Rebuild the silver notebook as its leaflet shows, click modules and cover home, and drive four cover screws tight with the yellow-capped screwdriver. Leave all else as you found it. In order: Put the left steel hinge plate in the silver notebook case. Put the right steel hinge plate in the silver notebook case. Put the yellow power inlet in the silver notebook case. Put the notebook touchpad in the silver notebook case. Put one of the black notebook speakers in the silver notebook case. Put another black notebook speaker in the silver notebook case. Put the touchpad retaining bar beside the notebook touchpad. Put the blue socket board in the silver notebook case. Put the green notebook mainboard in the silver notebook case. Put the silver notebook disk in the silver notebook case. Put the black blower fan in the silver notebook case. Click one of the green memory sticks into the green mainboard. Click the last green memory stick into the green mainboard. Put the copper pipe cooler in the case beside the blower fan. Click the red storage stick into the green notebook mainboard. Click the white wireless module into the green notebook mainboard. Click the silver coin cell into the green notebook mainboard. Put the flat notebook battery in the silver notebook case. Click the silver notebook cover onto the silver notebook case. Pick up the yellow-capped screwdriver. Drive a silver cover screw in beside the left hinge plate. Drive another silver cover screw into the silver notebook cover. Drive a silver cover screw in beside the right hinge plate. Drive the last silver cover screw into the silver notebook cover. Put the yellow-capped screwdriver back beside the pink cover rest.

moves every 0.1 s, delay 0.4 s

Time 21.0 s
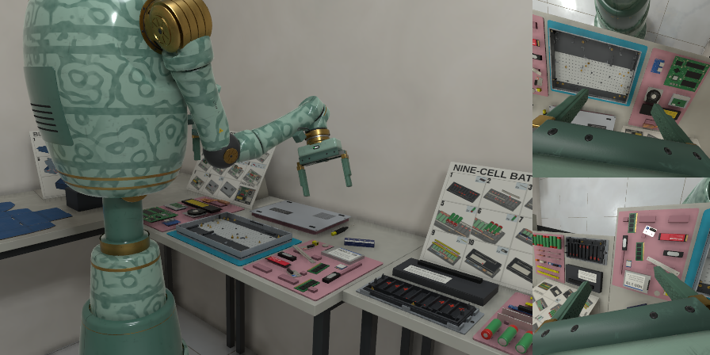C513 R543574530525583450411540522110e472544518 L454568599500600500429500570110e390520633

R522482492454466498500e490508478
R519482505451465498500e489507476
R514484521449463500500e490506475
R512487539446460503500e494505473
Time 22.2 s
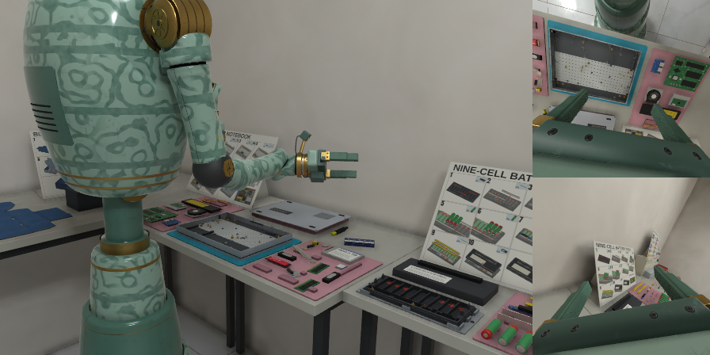C513 R562557553600500494496433426110e472549493 L454568599500600500429500570110e390520633

R465459567449455458500
R466456554456458451500
R471458538466462450500e551465483
R469465525472464451500e543464484
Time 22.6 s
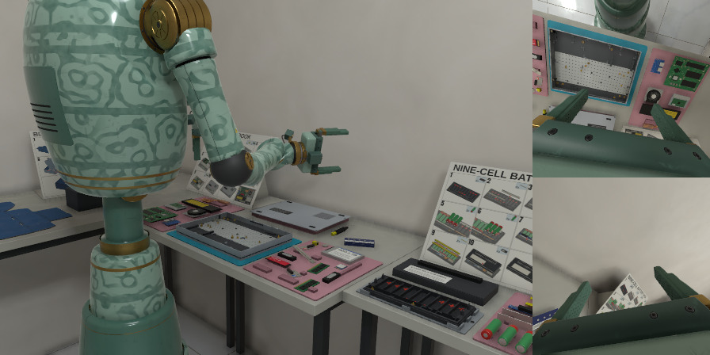C513 R553549582588497548502400491110e486545485 L454568599500600500429500570110e390520633

R455481515473464451500e535466484
R440500504473464450500e528469483
R435517492474464450500e522472483
R438527479475463451500e518473483
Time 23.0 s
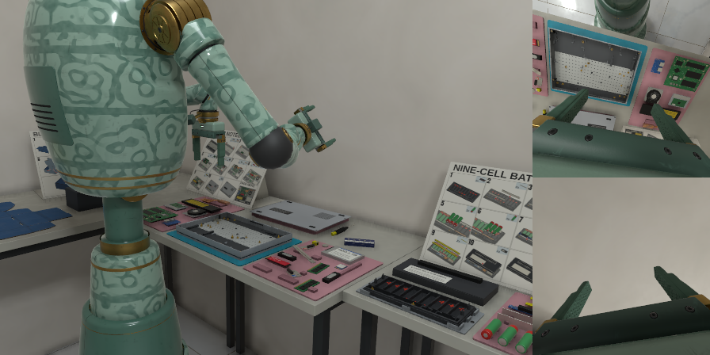C513 R540533599542489590431431523110e506532478 L454568599500600500429500570110e390520633

R449535467476464454500e514474483
R459540456478465456500e513473483
R470541448479465459500
R482540443479466462500
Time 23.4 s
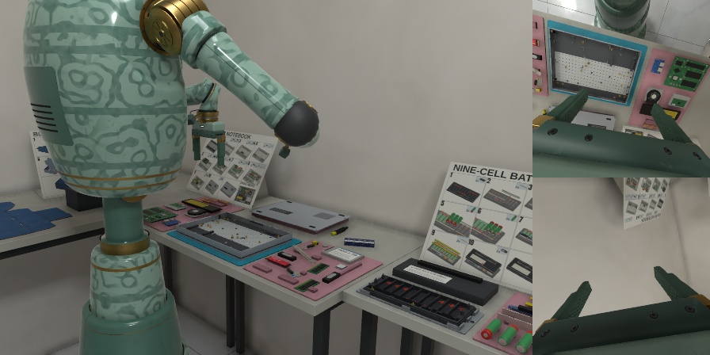C513 R515538597491515598400501491110e516519471 L454568599500600500429500570110e390520633

R492536440480468465500
R500532438481469468500
R506526438481470472500
R511520440481472475500
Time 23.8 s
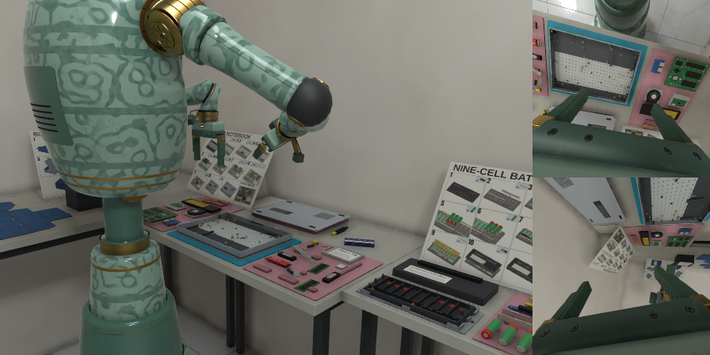C513 R501558573468562572439545435110e521509464 L454568599500600500429500570110e390520633

R514515444483475477500
R516510448484477480500
R517506452485479483500
R516503458486481486500
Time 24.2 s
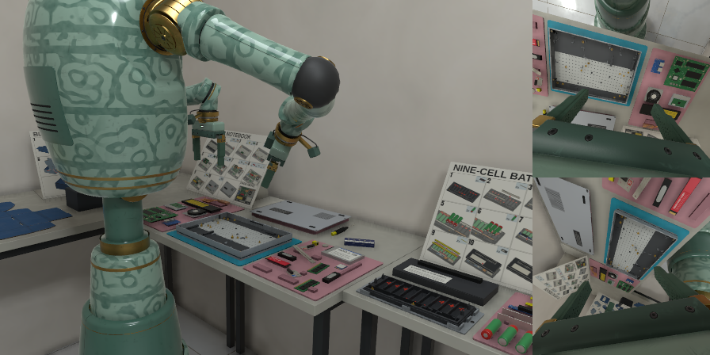C513 R504569548475589539490538408110e522500457 L454568599500600500429500570110e390520633

R514500464487484488500
R513498470489487490500
R511498476491489492500
R508498481493491494500
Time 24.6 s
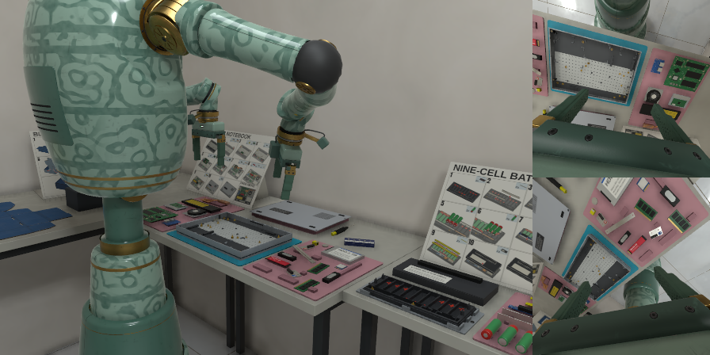C513 R510571530488598517522520404110e521494452 L454568599500600500429500570110e390520633

R506498486495494496500
R503498492497497498500
hold
hold
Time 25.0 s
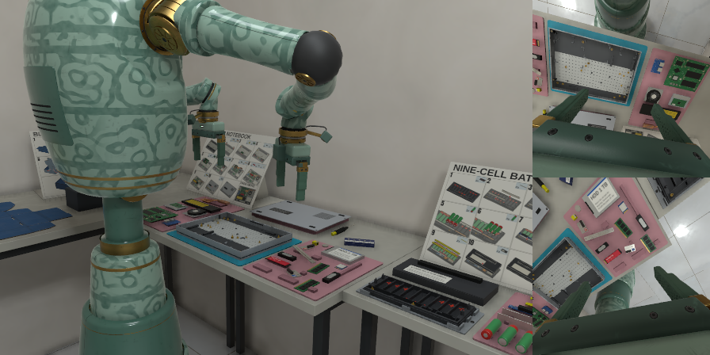C513 R515571519498600503539503408110e521491450 L454568599500600500429500570110e390520633

R500500500
hold
R500501500 L500501500e501498502
R499506500e501505501 L500506499e503494508
R499513500e501513501 L500513500e505496512
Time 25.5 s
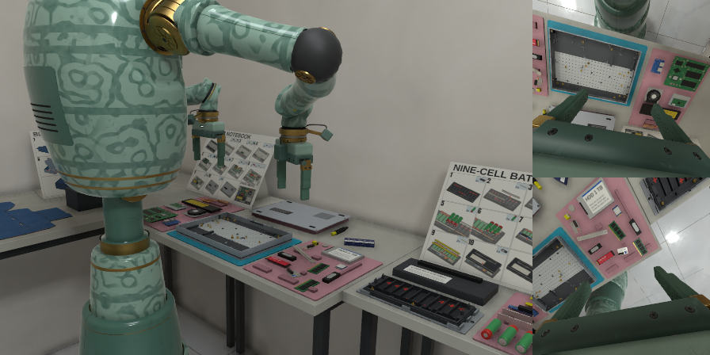C513 R516571517500600500542500409110e521490449 L454568599500600500429500570110e390520633

R500520500e500521500 L500520500e506501513
R500525500e500526500 L500525500e506507511
R500528500e500527501 L500527500e505511508
R500524500e500524501 L500524500e504512507
R500521500e501522500 L500521500e504512506
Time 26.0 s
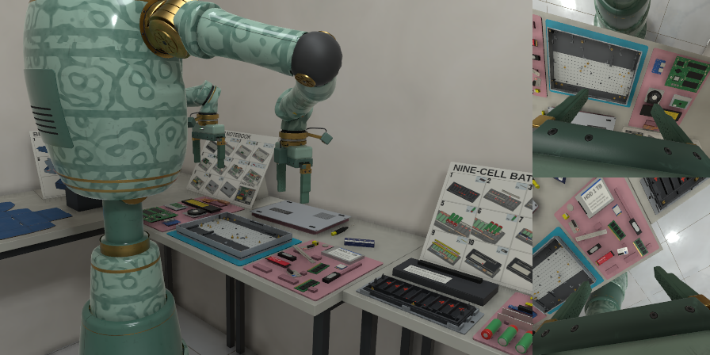C513 R516576517500600500542500409110e521495449 L454574599500600500429500571110e392519637

R500518500e501520500 L499518500e504512506
R500520500e501521500 L499520500e504513506
R500520499e501521500 L500520499e505513506
R500521499e501521500 L500521499e506513506
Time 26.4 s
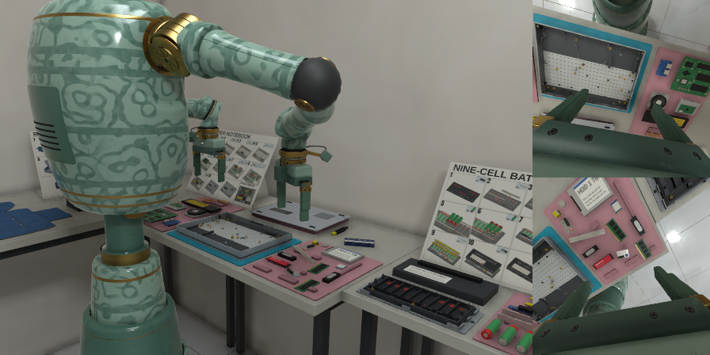C513 R516586517500600500542500409110e521506450 L454583599500600500429500570110e394524640

R499520500e502521501 L500520499e506513506
R499519500e502521501 L500519500e506511507
R500515500e501519500 L500515500e507508508
R500510500e501514499 L500509500e507502507
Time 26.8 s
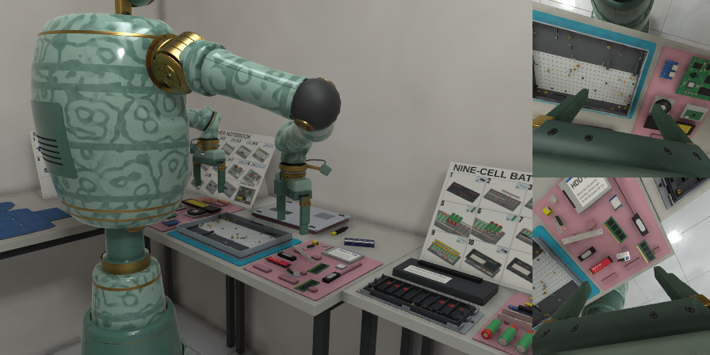C513 R516595517500600500542500409110e521514449 L454593599500600500429500571110e397530643

R500503500 Le504496504
hold
hold
hold
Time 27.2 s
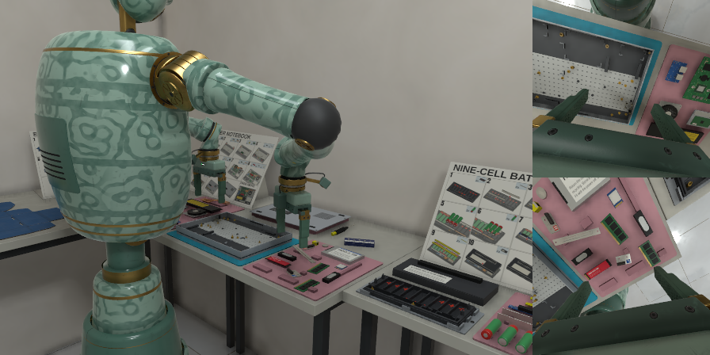C513 R516602517500600500542500409110e522522449 L454600599500600500429500571110e399533646

hold
R500508500500500500478 L494502508
R500517500500500499460 L487504518
R499523499500500499469 L479506529
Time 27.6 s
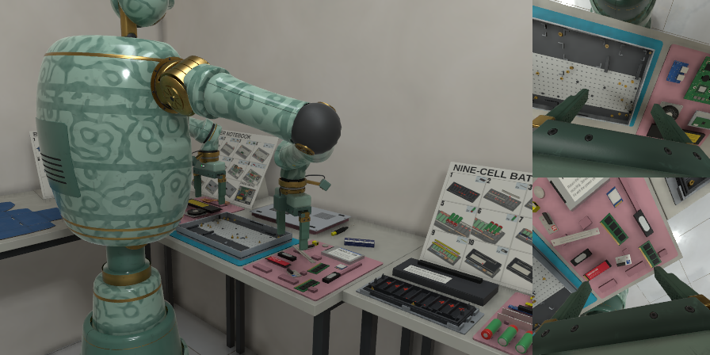C513 R516602517500600500542500409110e522522449 L454600599500600500429500571110e400532646

R499525500500500500468 L473507538500500500496
R500524500 L469508543
R500519500 L468509544500500500496
R500510499 L469509544
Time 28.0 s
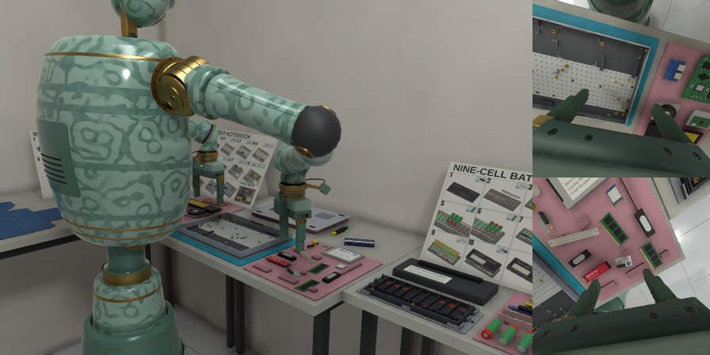C513 R516608517500600500542500409059e522525450 L449601606500600500429500571110e392532648

L469509544
R500500500 L469509545
L468509544501500500497
L469509544
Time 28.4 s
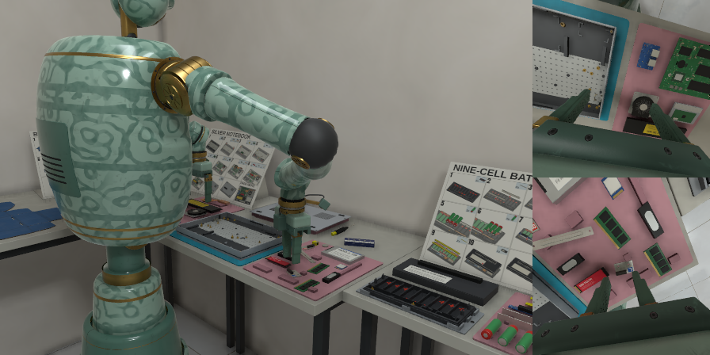C513 R516616517500600500542500409038e521530452 L437605625500600499429500571104e372530652

L470508543
L472508540
L475508534
L483512523
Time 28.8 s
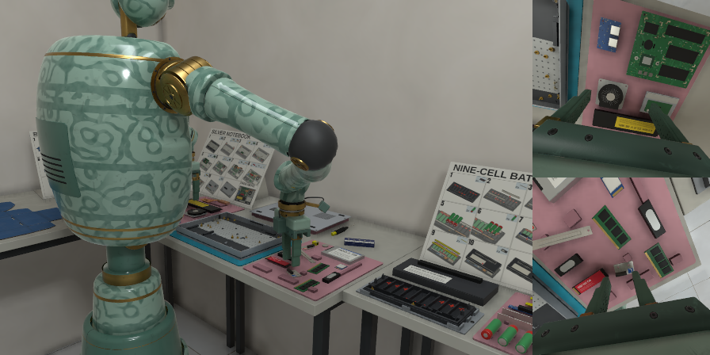C513 R516616517500600500542500409038e521530452 L425608641500600500429500571101e357527651

L492514511
L498510504
hold
hold
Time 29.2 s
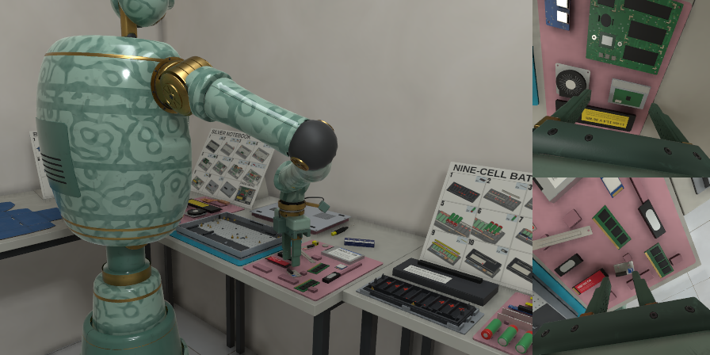C513 R516616517500600500542500409038e521530452 L414613658500600500429500571101e350525649

hold
hold
hold
hold
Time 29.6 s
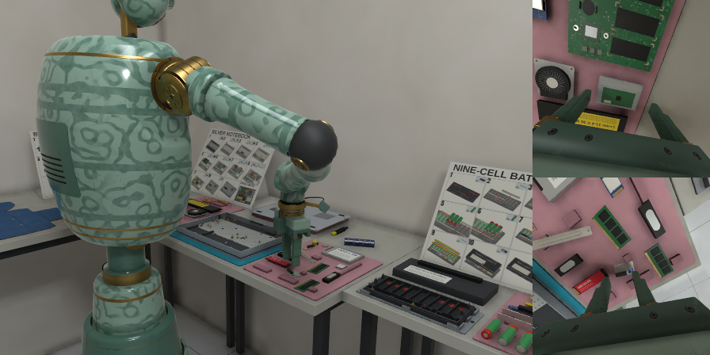C513 R516616517500600500542500409038e521530452 L413616659500600500429500571101e350526649

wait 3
R500508500500500500490
R500515501
R500515501
R500510500
R500505499
hold
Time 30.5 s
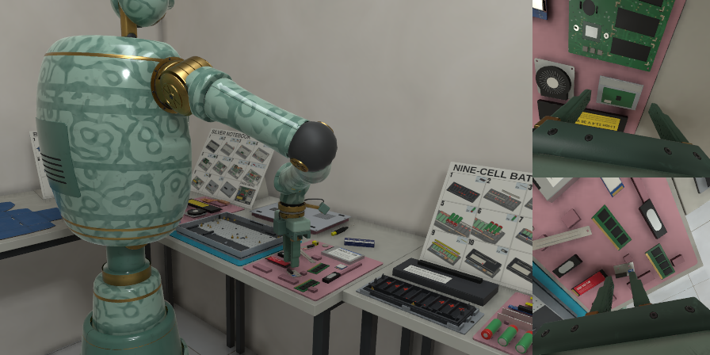C513 R516619517500600500542500409028e521532453 L413616659500600500429500571101e350526649

R500500500
R500500500500499500472
hold
hold
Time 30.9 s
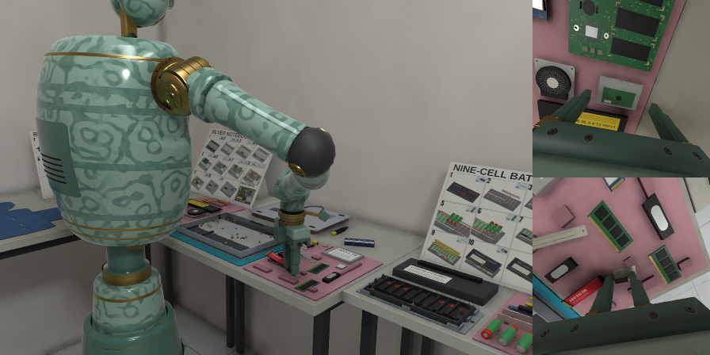C513 R516622517500600500542500409028e520533453 L413616659500600500429500571101e350526649

hold
hold
hold
R500490500
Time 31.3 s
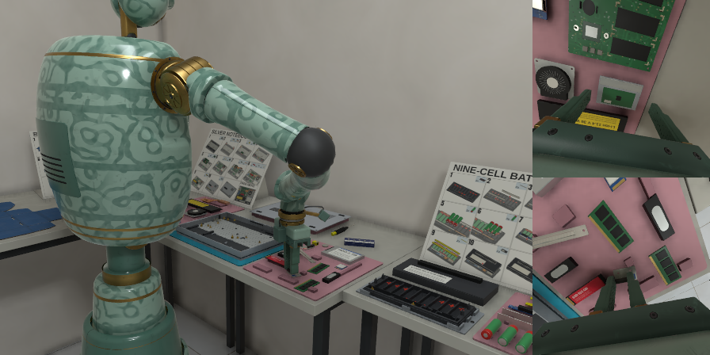C513 R516622518500600500542500409021e520533453 L413616659500600500429500571101e350526649

R499480501500501499500
R497474506500505500500
R493476513500510500500
R489485524500519500500
R484495535500527500500
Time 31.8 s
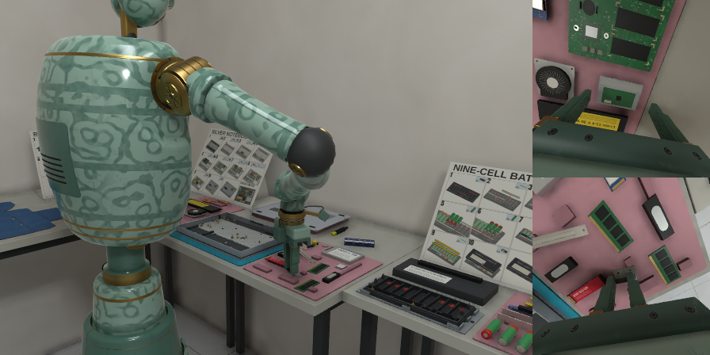C513 R516619518500600500542500409021e521531452 L413616659500600500429500571101e350526649

R480500544500533500500
R477500548500537500500
R476500549500538500500
R476499549501538500500
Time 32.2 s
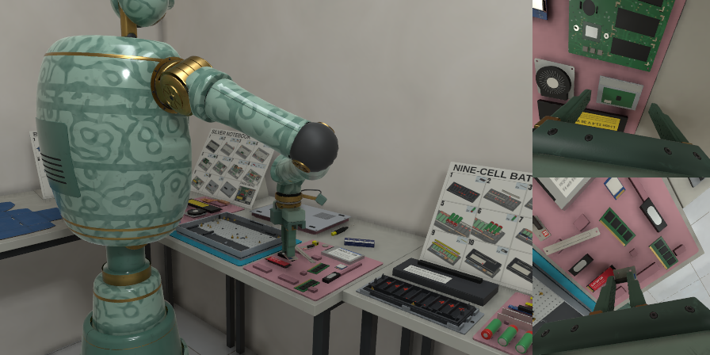C513 R511612527500600500517500401021e522536458 L413616659500600500429500571101e350526649

R476499549501538500500
R476500549501539500500
R476500550501539500500
R477499550501539500500
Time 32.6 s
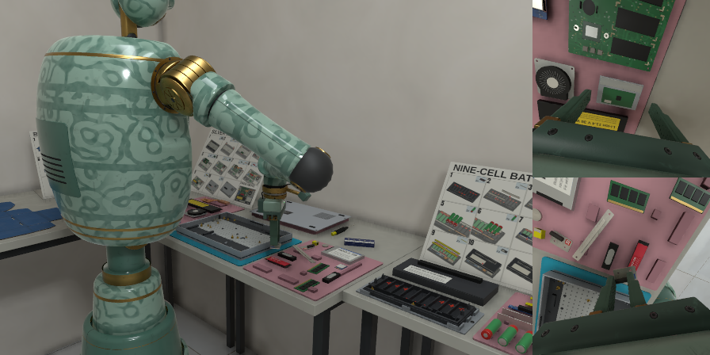C513 R503612545500600499471499404021e522550479 L413616659500600500429500571101e350526649

R477499549501538500500
R476499549501538500500
R476499548501538500500
R477499549501539500500
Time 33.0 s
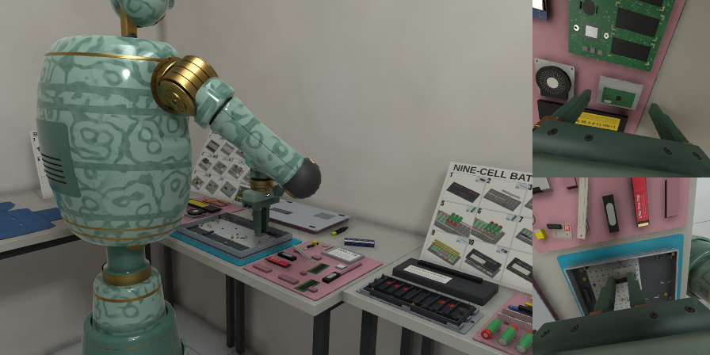C513 R493612566500600499424499435021e517556501 L413616659500600500429500571101e350526649

R477500549501539500500
R476500549502539500500
R477499548502538500500
R478499547501537500500
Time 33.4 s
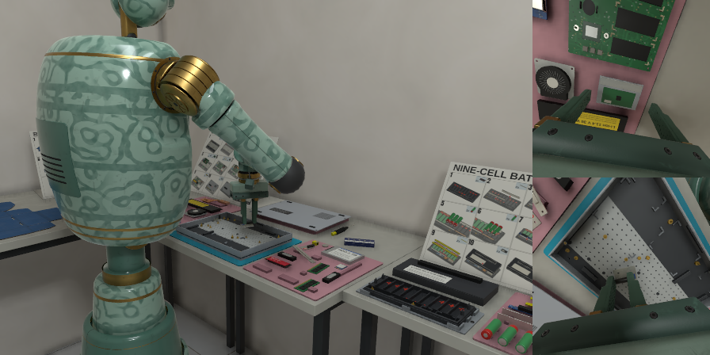C513 R484612587500600499401500485021e508558522 L413616659500600500429500571101e350526649

R481499542501535500500
R484501534502531499500
R490506522502519499500
R495511512
